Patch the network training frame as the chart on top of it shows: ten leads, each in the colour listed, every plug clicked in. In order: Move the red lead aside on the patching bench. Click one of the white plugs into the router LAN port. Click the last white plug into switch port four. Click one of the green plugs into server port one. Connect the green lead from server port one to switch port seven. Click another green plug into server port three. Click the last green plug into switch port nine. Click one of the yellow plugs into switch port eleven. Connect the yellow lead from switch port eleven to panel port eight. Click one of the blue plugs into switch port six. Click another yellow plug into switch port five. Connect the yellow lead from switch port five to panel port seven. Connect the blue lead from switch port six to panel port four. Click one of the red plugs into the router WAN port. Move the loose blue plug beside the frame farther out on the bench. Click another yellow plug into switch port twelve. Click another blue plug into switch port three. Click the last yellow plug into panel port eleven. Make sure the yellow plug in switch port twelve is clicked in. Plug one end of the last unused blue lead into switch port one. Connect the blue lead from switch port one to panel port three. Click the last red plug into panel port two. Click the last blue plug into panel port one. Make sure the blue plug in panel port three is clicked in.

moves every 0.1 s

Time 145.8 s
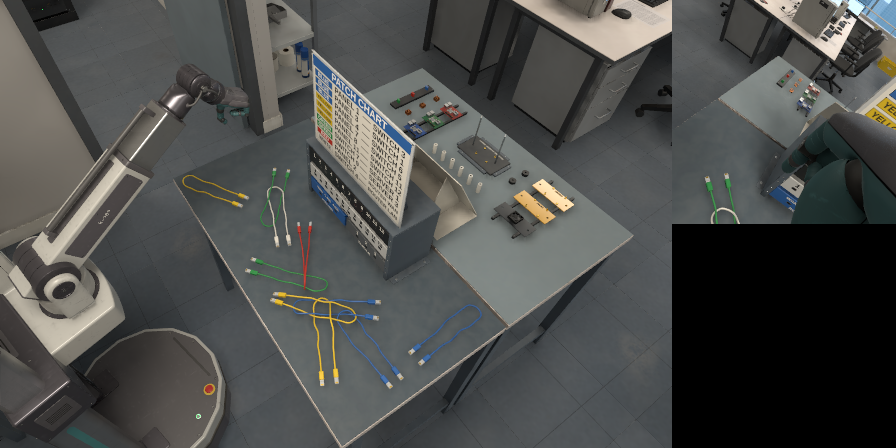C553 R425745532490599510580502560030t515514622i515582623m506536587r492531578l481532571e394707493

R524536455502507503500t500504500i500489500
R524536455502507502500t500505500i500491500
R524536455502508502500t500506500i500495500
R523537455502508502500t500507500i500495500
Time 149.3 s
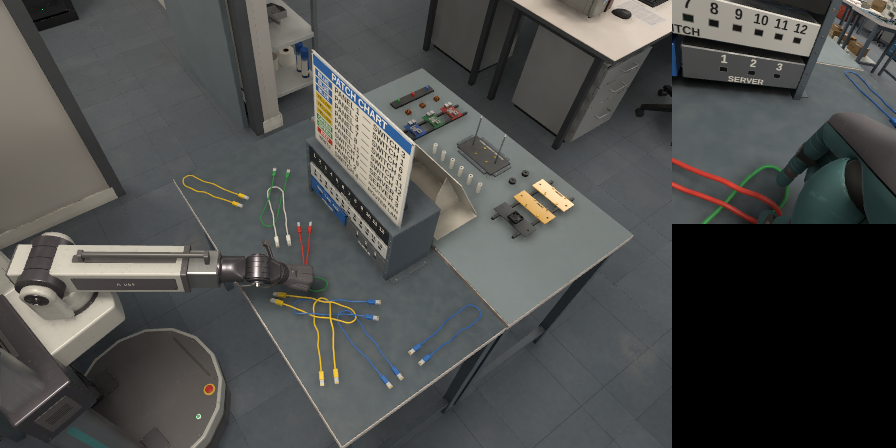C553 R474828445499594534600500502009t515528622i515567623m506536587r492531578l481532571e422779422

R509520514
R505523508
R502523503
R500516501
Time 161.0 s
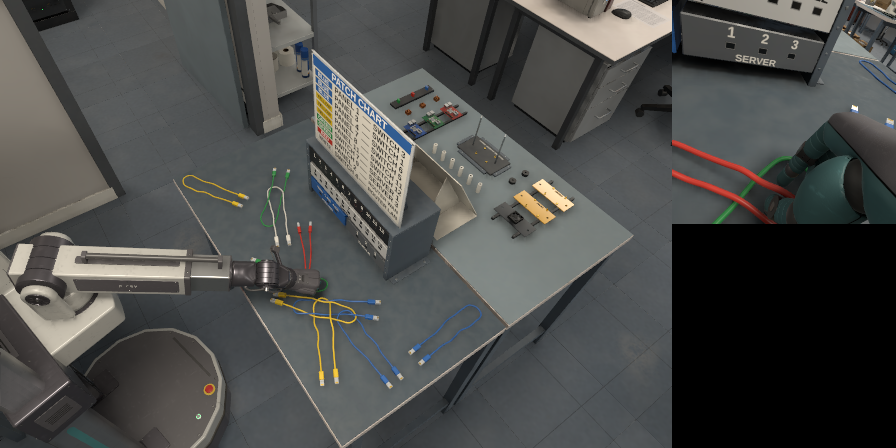C553 R478841448499594535600500502000t516542623i515568622m506537587r492531578l482532571e426791426

hold
Ri500498500
Rt500506499
Ri500498500
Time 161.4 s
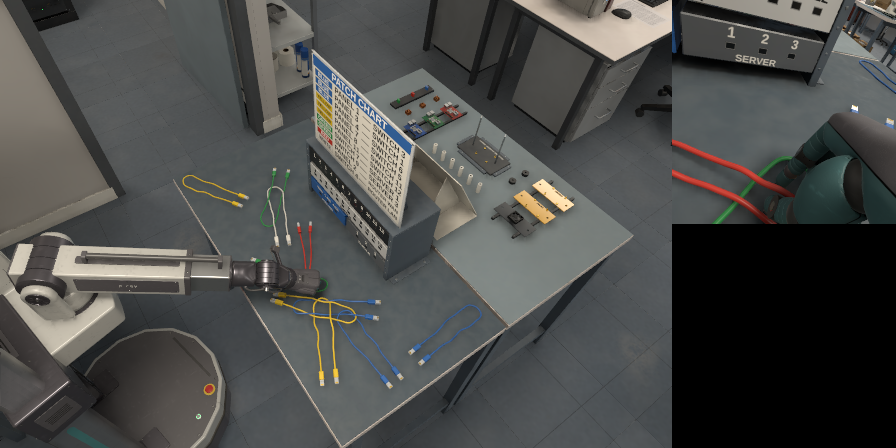C553 R478841448499594535600500502000t515542624i515566623m506538587r492531578l482532571e426791426

Ri500498500
Ri500497500
Ri500496500
Ri500495499
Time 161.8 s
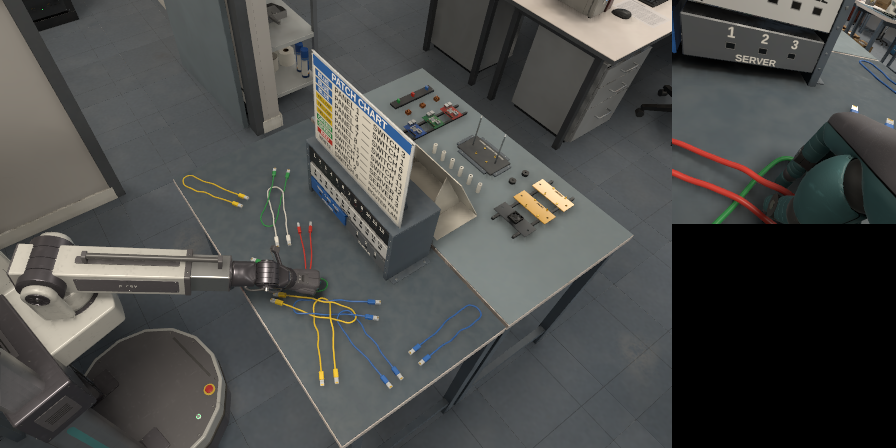C553 R478841448499594535600500502000t516542624i515564622m506538587r492531578l482532571e426791426

Rt499506498i501495499
hold
Ri500499500
Rt499503498i499504501
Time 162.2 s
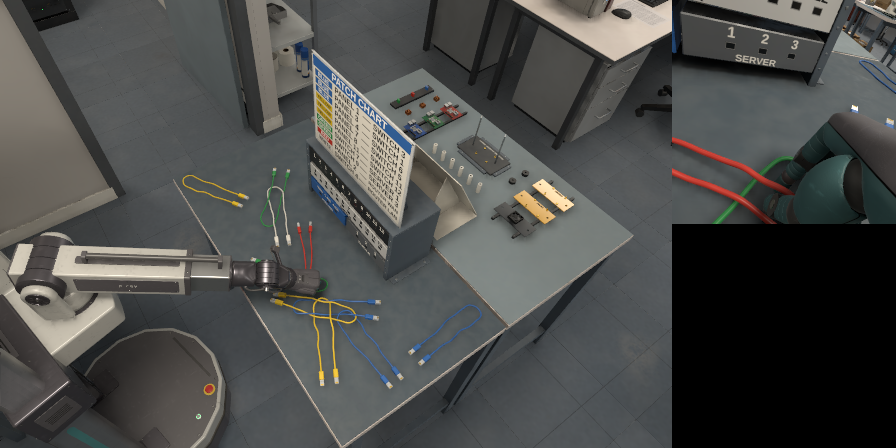C553 R478841448499594535600500502000t516542624i516559622m506538587r492531578l482532571e426791426

Ri499503501
Ri500499500
Rt499502498i501496499
Rt499502499i501495499
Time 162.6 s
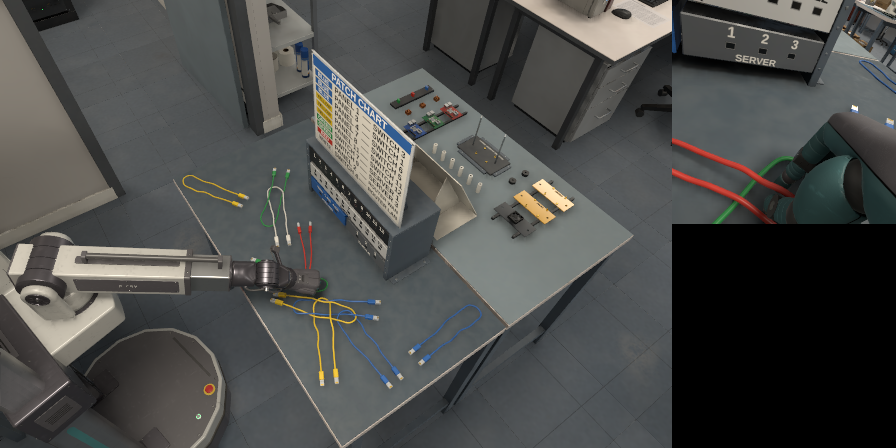C553 R478841448499594535600500502000t516542623i516559622m506537586r492531578l482532571e426791426

R501491499t499501499
R500479496i500499500
R500469494t499501499i500498499
R500462492i500497499
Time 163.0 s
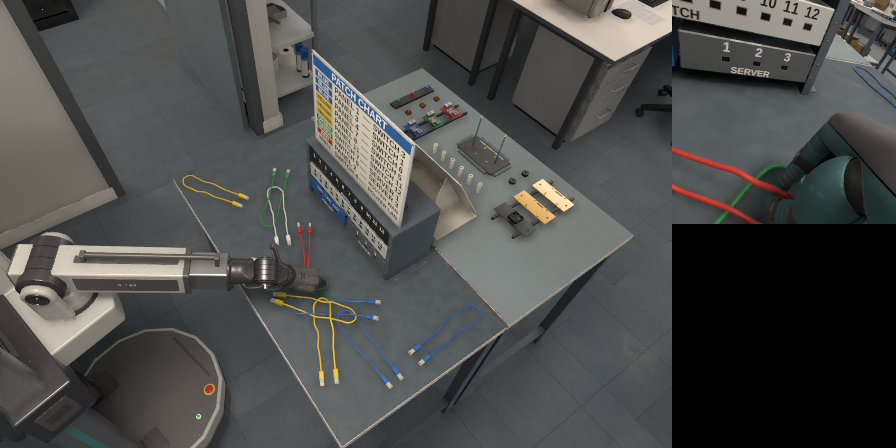C553 R478833447499594534600500502000t516541622i517556621m506537586r492531578l482532571e426784424

R499459491501500500500t499501500
R499458491t499500500i500501501
R500459491502499500500
R500459491i500499500
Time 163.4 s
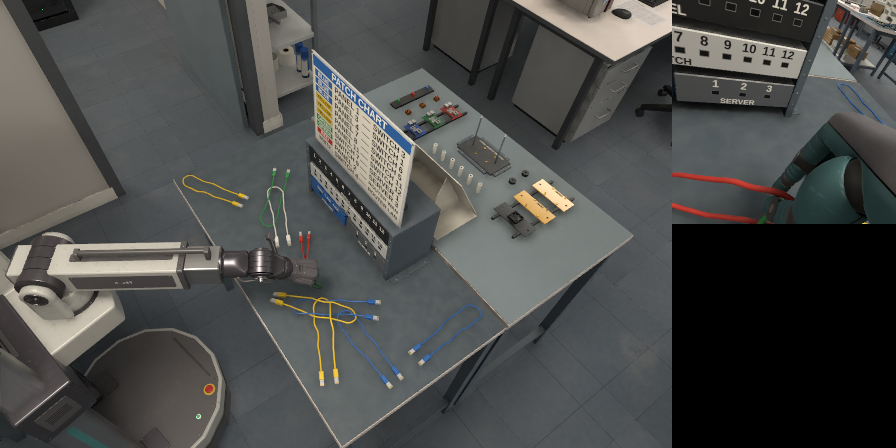C553 R477814442499593536600500502000t516540623i517556621m506536586r492531578l482532571e425769420

R499459493501499500500i500497499
R499458496502499500500i500496499
R499458500502498501500
R499458503502498501500
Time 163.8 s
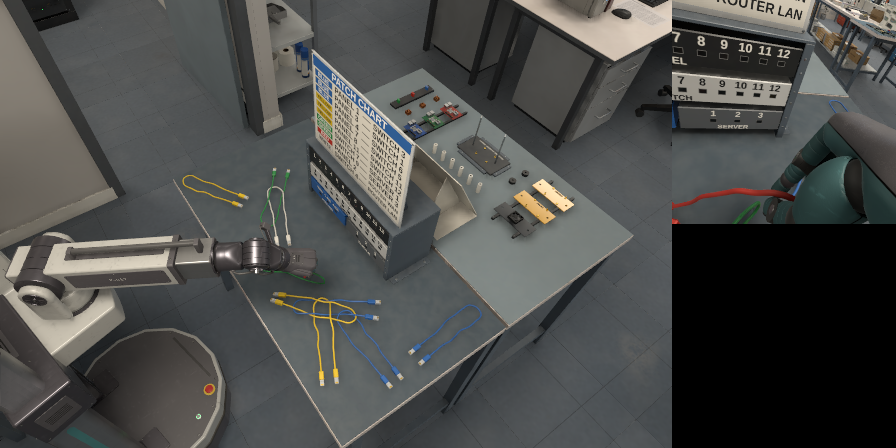C553 R477795440498592538600500504000t516539623i517554620m506536586r492531578l482532571e425754417

R499458505i501496499
R498458506502499500500i501496499
R498458506502498500500i501496499
R498458506502498500500t501514494i502489496m501499499r500499498l501500498
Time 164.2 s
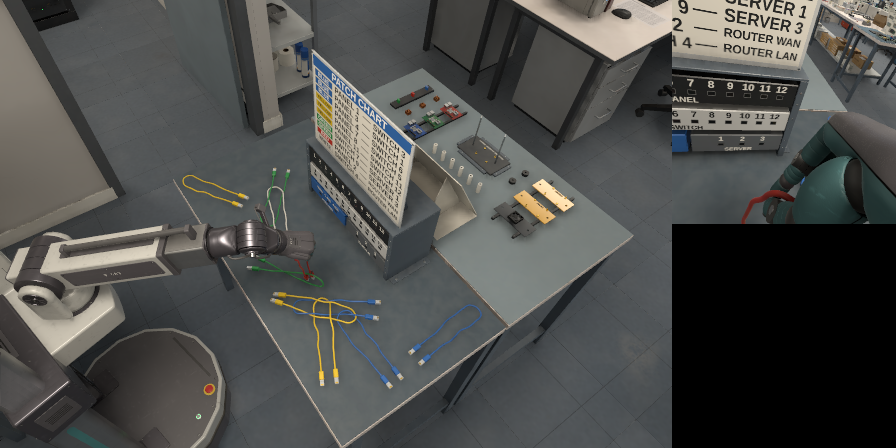C553 R475777442498592540600500506000t515539623i518552620m506536586r492531578l482532571e425739417

R499458506502498500500t503526488i504479490m501498496r500499496l501499497
R499458506t504534482i505472484l502499496
R498458506501498501500t504533482m500498496r500499496l502499496
R498458507502498501500i506473484m500498496r500499496l502500496
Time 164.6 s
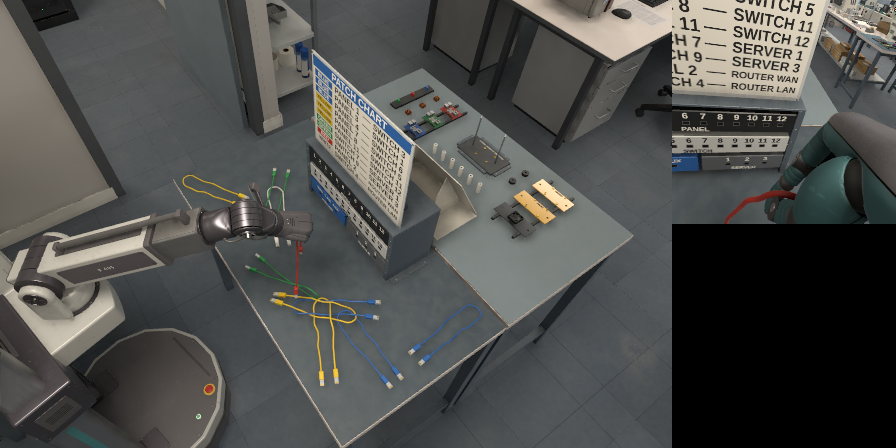C553 R474758444496591542600500509000t515541622i518549619m506536585r492530574l483531567e426723418

R499462506502498500500m500498496r500499496l501499496
R499467505t505533482r500499496l501499496
R500479504m501498496r500499496l501499496
Rr500499496l501500497
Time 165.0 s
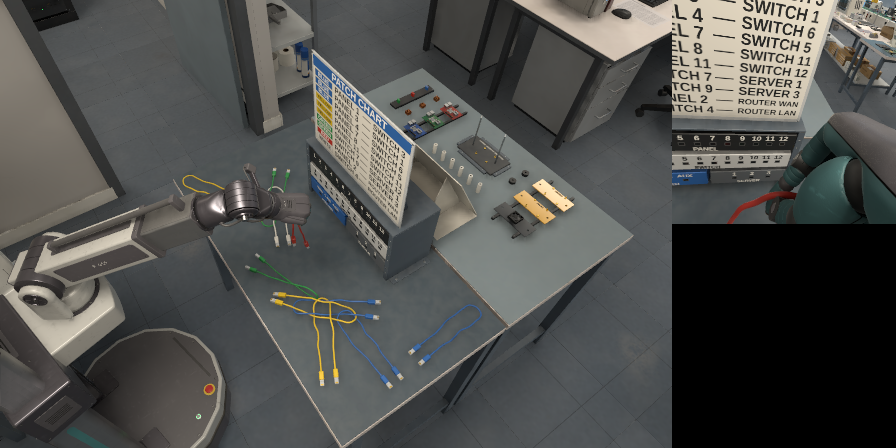C553 R473744446496590543599500510000t514541622i518548619m506536584r492529570l483530561e426712418

R501499501501500500500m501498496r499499496
Rr499499496l500501499
Rm500498496r500500496l500501499
Rr500500497l500501499
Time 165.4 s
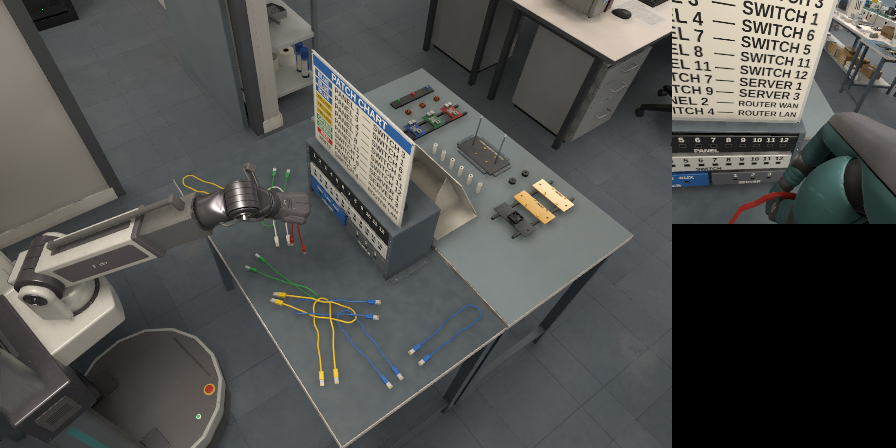C553 R473743446496590544599500510000t514541622i518548619m506536583r492528566l483530558e426712418

Rr500500497l501501499
Rm501498496r500501497
hold
hold
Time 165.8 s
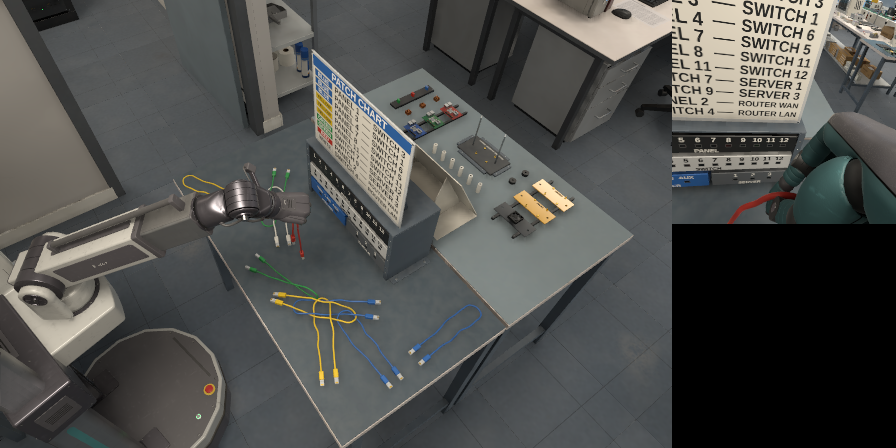C553 R473743446496590544599500510000t514541622i518548619m506536582r492529564l483531557e426712418

Rm500499496
hold
hold
Rm501499496
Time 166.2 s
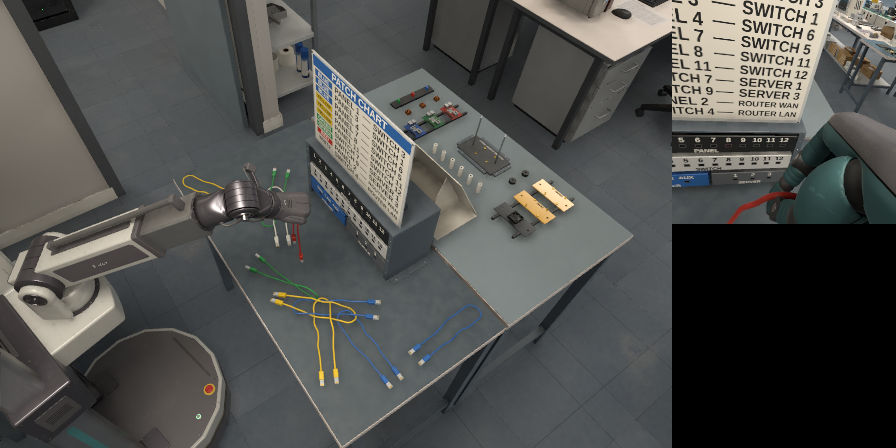C553 R473743446496590544599500510000t514541622i518548619m506536581r493529564l483531557e426712418

Rm501499496
hold
Rm500499496
Rm500499496
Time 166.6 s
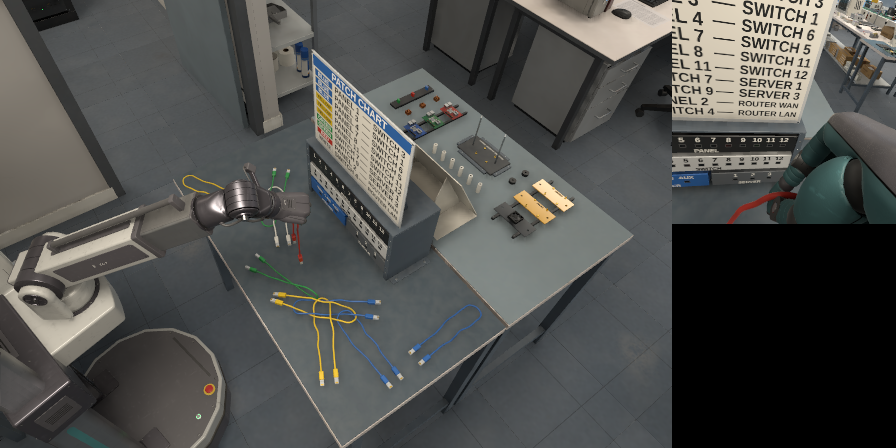C553 R473743446496590544599500510000t513542622i518548619m507536578r493529564l483531557e426712418

R497500508500499500500m500499496
R491500522500497500500m500499496
R485500535500496500500
R480500545501495501500m500499497
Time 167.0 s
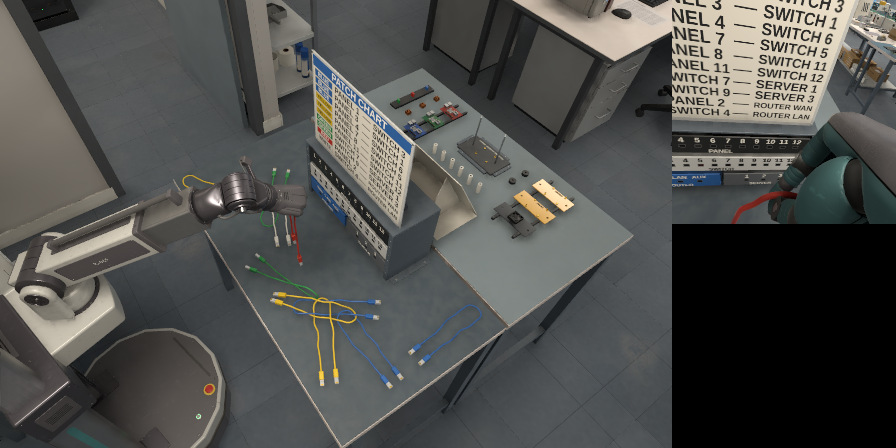C553 R470743454494590544599500514000t512542622i518548619m506535574r493529564l483531557e423712424

R478501550501494501500m500498498
R477501551501494500500
R477500550502494500500m500498498
R478500550502494501500m501499497
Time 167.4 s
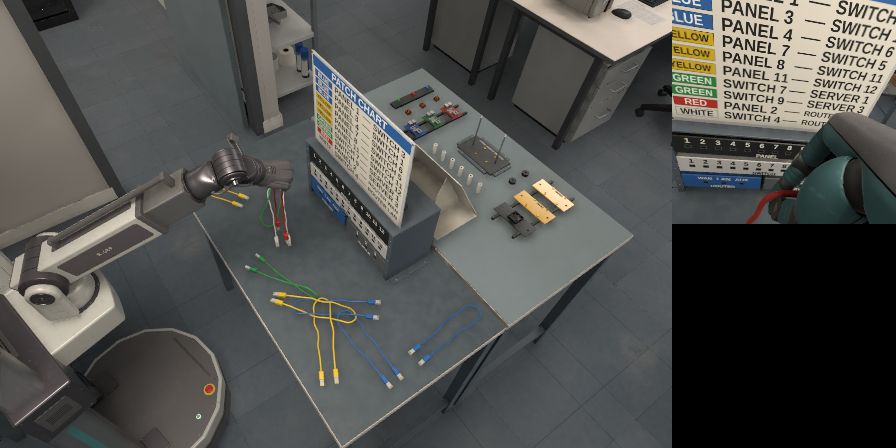C553 R460744473491589544598500521000t512542622i518548619m506534573r493529564l483531557e416713440

R479500550501494501500
R479500551501495500500m501499497
R482501552501495500500
R486501553502495501500
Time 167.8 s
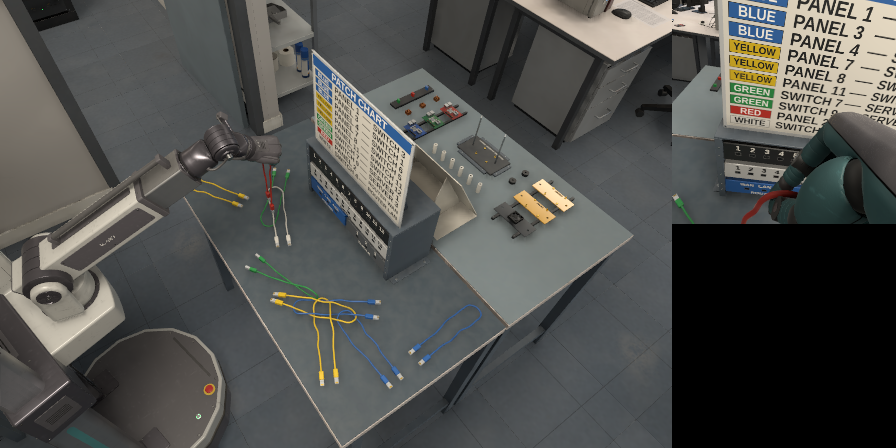C553 R449744498486589544595500530000t512542622i518548619m507534571r493529564l483531557e411713457

R490502553502495501500
R493502554501495500500
R494502555501495500500
R494502555501495501500
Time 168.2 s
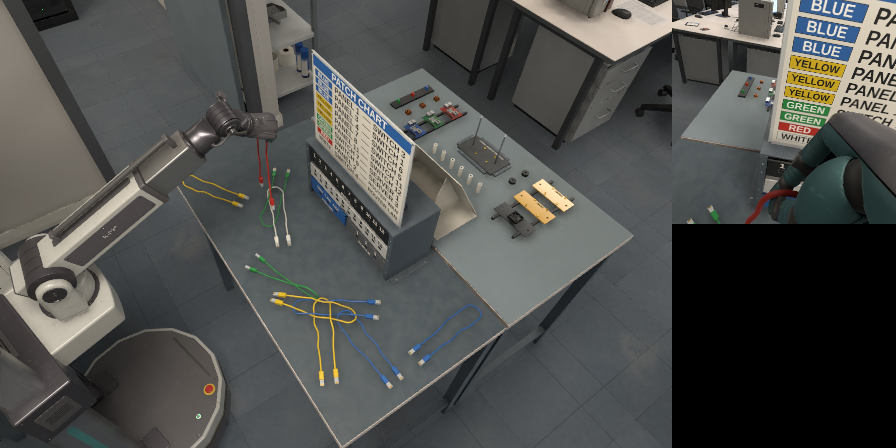C553 R445744522482588544593500537000t512542622i518548619m507534571r493529564l483531557e410713475

R494502554502495501500
R494502554502496500500
R494502554501496500500
R494502555501495500500
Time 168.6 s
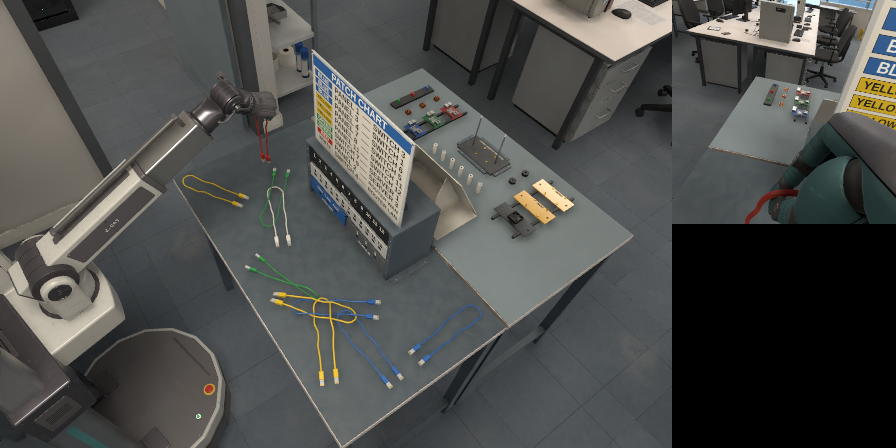C553 R441745546478587543590501544000t512542622i518548619m507534571r493529564l483531557e411714495

R496503555502495500500
R499504554502496500500
R505508553501496500500
R513513550501497500500
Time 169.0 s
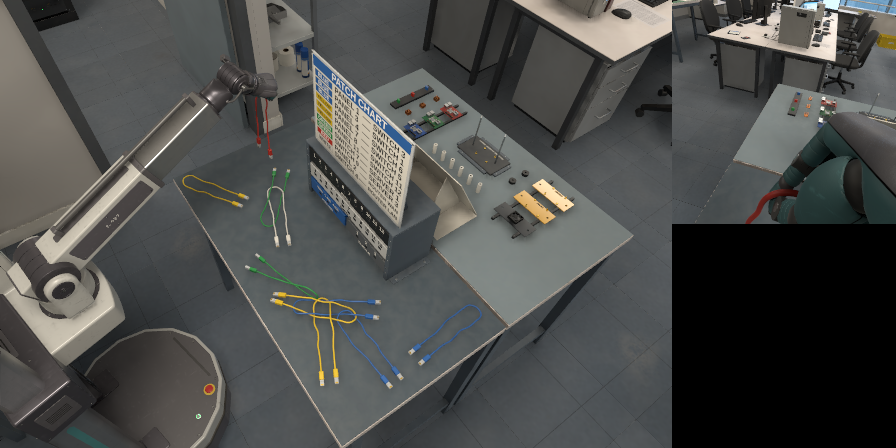C553 R440748570475587543586500550000t512542622i518548619m507534571r493529564l483531557e413715516

R521516548501497500500
R525519546501497500500
R525523544501497500500
R522528540501498500500
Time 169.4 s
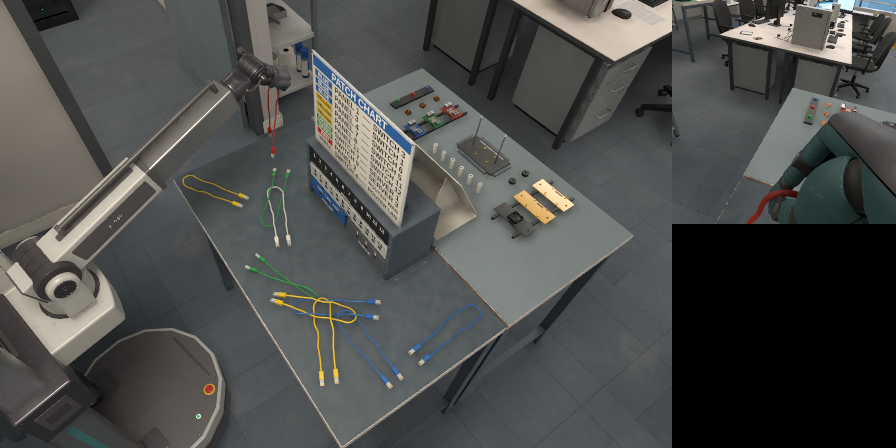C553 R449756591472587542584500555000t512542622i518548619m507534571r493529564l483531557e424722535

R512534529500499500500
R495542511500499500500
R481545494
R472542485500500499500
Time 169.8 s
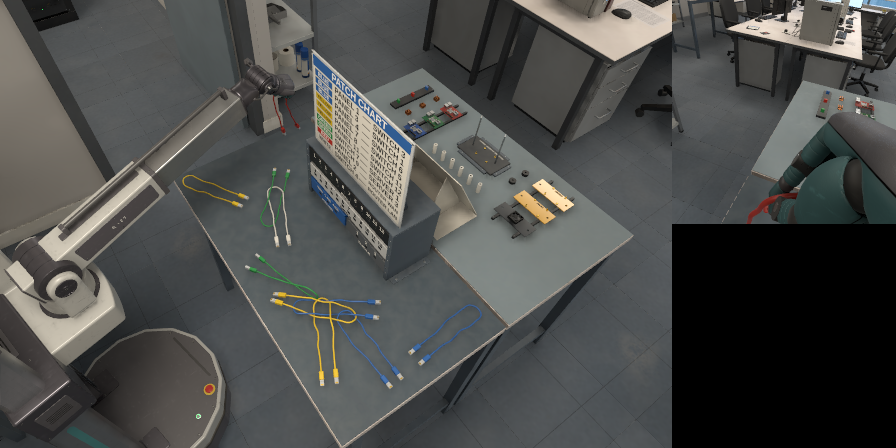C553 R447773597471587541583501556000t512542622i518548619m507534571r493529564l483531557e423737540

R467538481499500498500
R465536480498500499500
R465536480498500499500
R465536480498500499500
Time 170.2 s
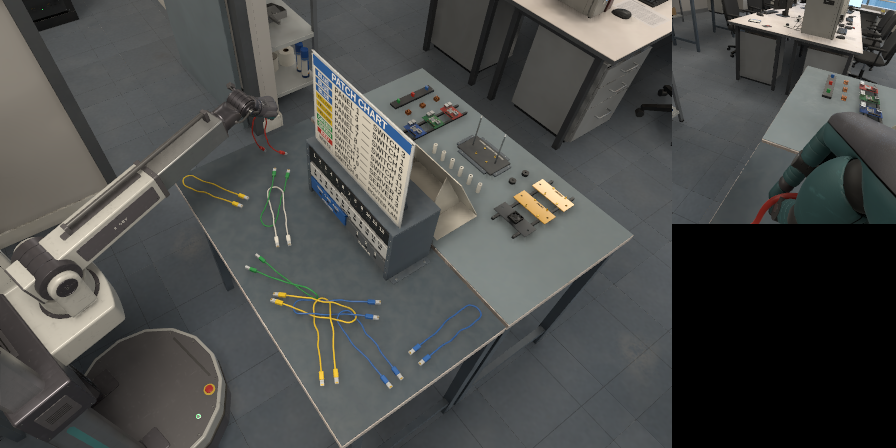C553 R434788590473588540583500556000t512542622i518548619m507534571r493529564l483531557e408751532

R465536480497500499500
R466538481496500499500
R468539482496500498500
R468539483497500498500
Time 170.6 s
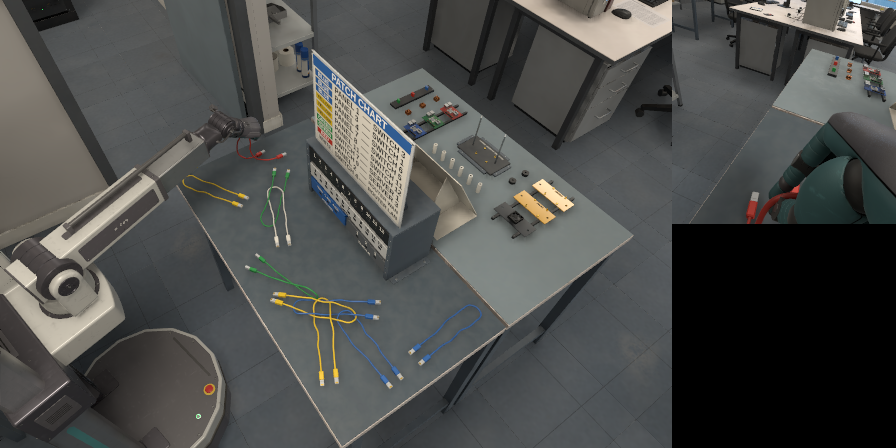C553 R416807580476590536583500556000t512542622i518548619m507534571r493529564l483531557e392764524

R468540483497500498500
R469541484496499498500
R471542485496499498500
R473544486497500499500
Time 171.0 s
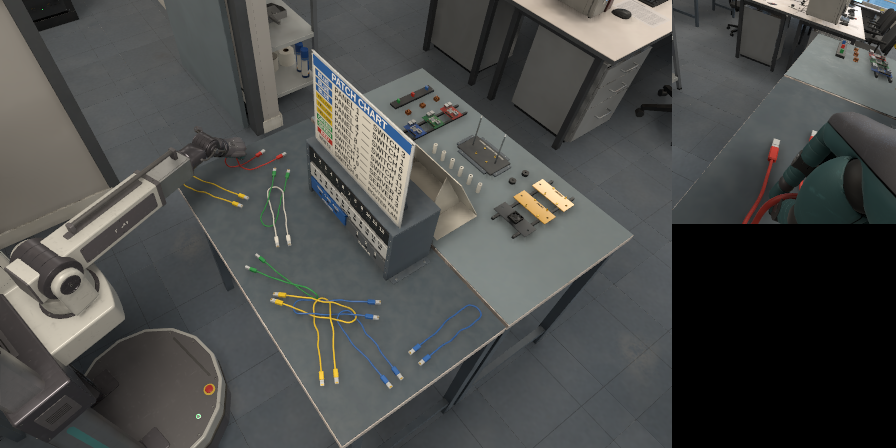C553 R402825573479593532583499556000t512542622i518548619m507534571r493529564l483531557e378779518

R476543488497500499500
R481538490497500499500
R487528493
R495514497
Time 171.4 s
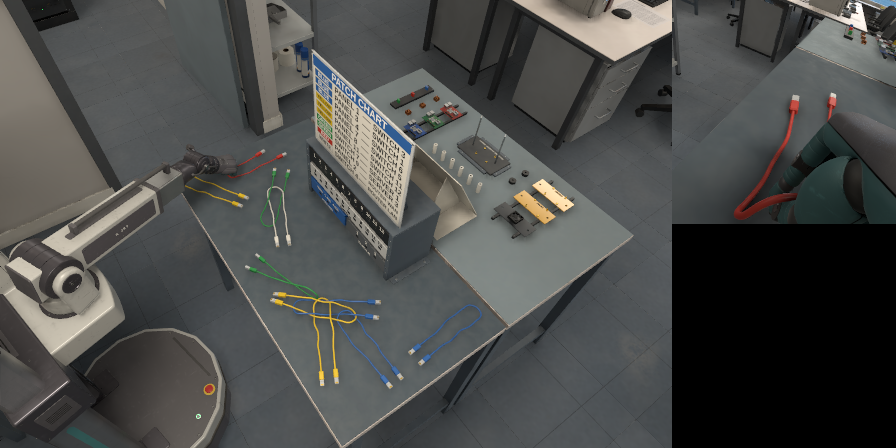C553 R394841569481594529583500556000t512542622i518548619m507533571r493529564l483531557e370791515

hold
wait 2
R501500500
hold
R501500499
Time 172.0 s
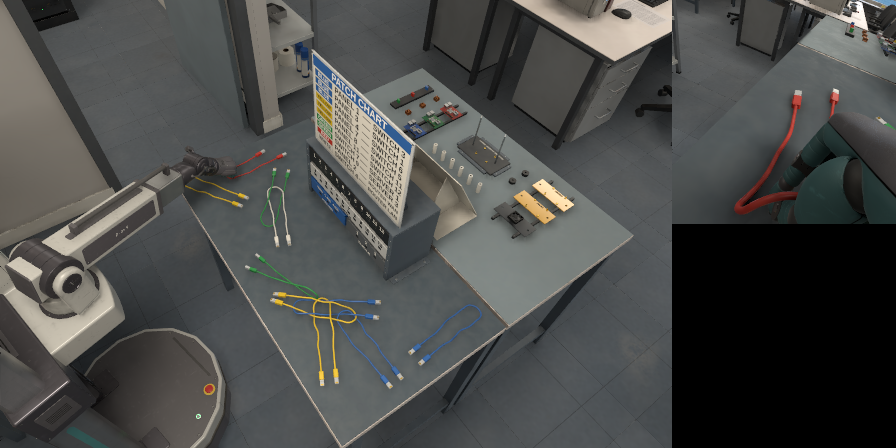C553 R393842568481594529583500556000t512542622i518548619m507533571r493529564l483531557e369792515

hold
hold
hold
hold
hold
Rm500499499
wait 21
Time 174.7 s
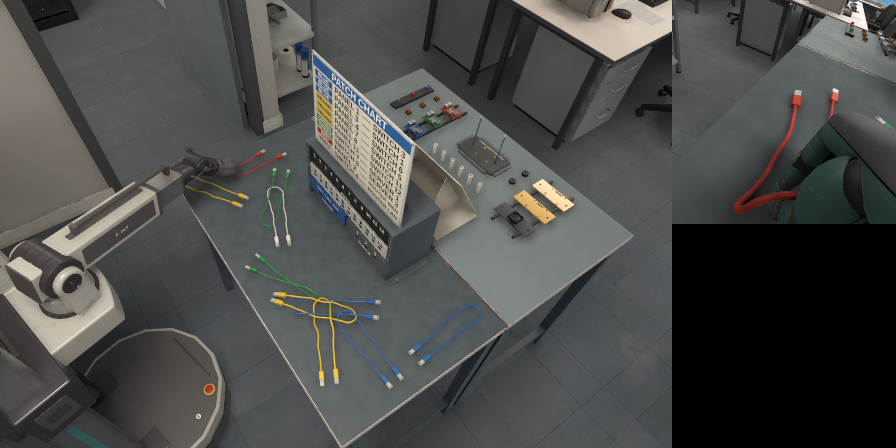C553 R393842568481594529583500556000t512542622i518548619m507533571r493529564l483531557e369792514

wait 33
Rt507529484i505478487m500499500r499500500l500500501
Rt505513493i501493497m500500505r499500503l500500502
Rt503492499i498513503m500501511r499500506l500500508
Rt503484500i497522504m499503514r499502511l500500509
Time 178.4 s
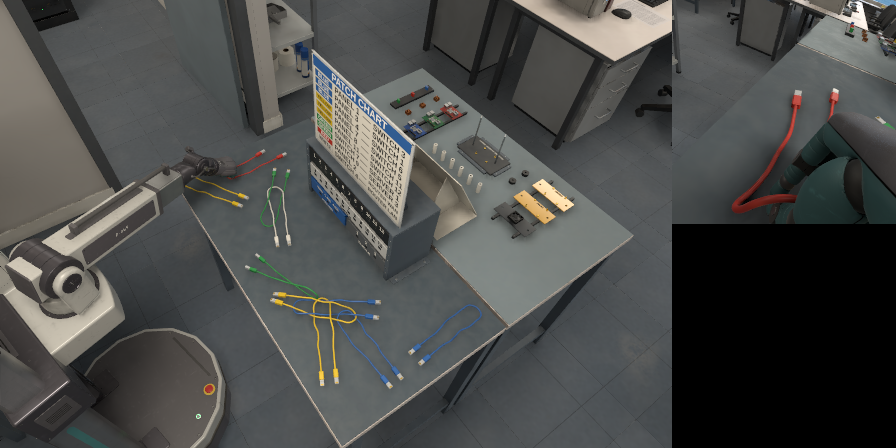C553 R393842568481594529583500556000t513540622i518551619m507533574r492529567l483531559e369792514

Rt502482500m499503513
Rt501488501m499504510r500502506
Rt500496500r500501503l500501502
Rm500503505l500502505
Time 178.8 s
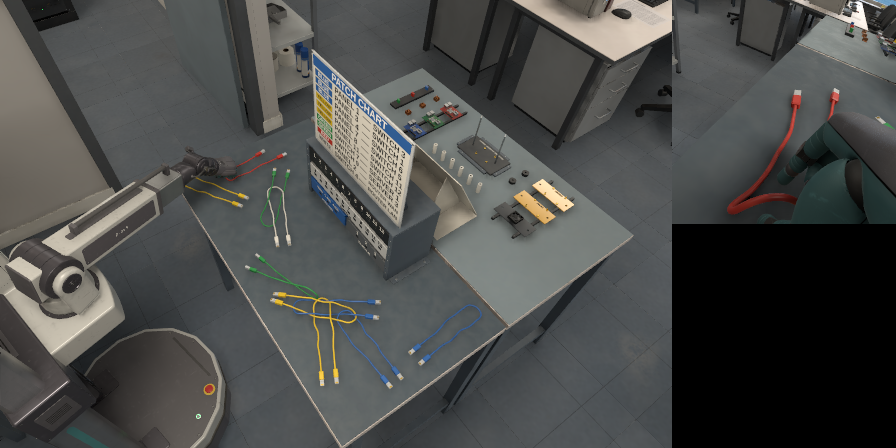C553 R393842568481594529583500556014t515524622i515570623m506536587r491531577l482531567e369792514

R501498500m500502504r500500501
R501493500l500501503
R501482500m500501502
R502466500
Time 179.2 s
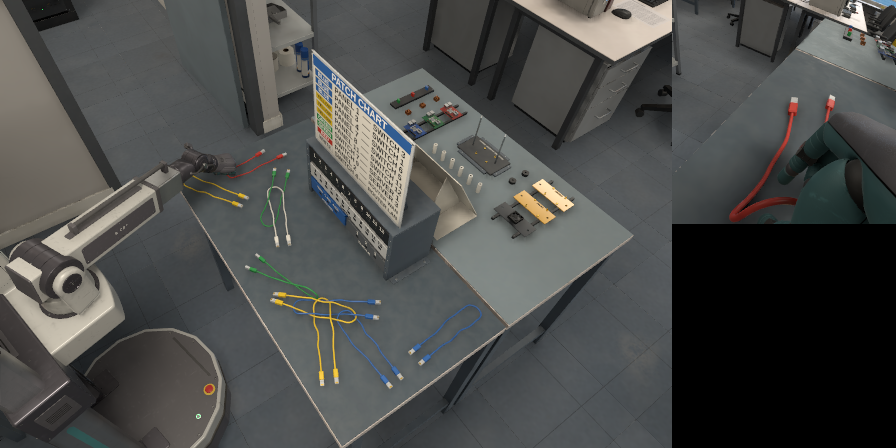C553 R393836568481594529583500556014t515525622i515570623m506538590r491531578l482532570e369788514

R501464500
R501480500m500499499
Rm500499497
Rm500499497
Rm500499498
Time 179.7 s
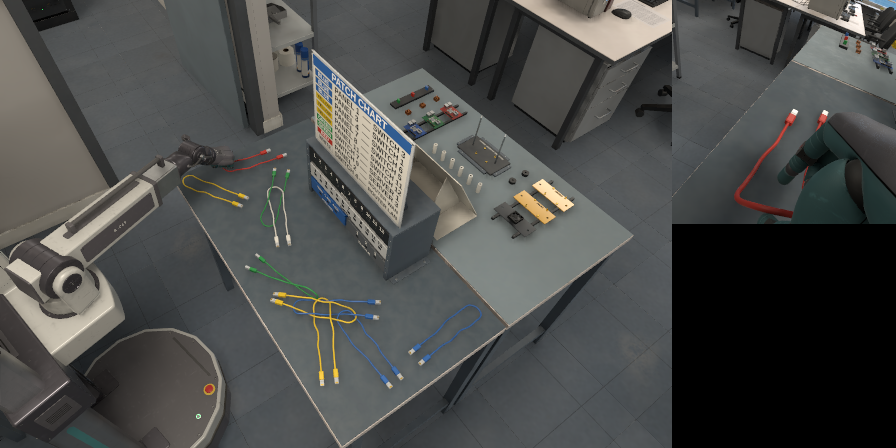C553 R393829568481594529583500556014t515525622i515570623m506537587r491531578l482532570e369780514

hold
R504495496499500500500t500496500i500505500
R509485489498502499500t500492500i500508500
R517482477497504499500t500489500i500511500
